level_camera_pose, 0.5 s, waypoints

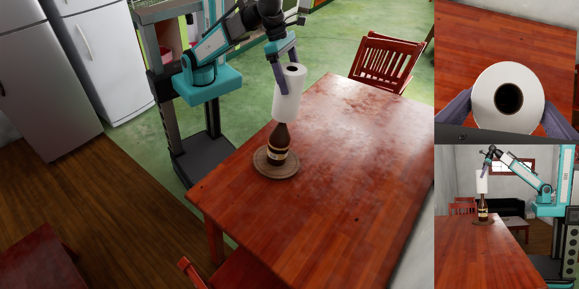R 240 497 769, 34 90 -27, -62 0 -78, 95. Camera 1711, -4 72 70, 100 5 0
R560624442534590473438500422095

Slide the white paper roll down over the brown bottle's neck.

R560625442534590473438500422098
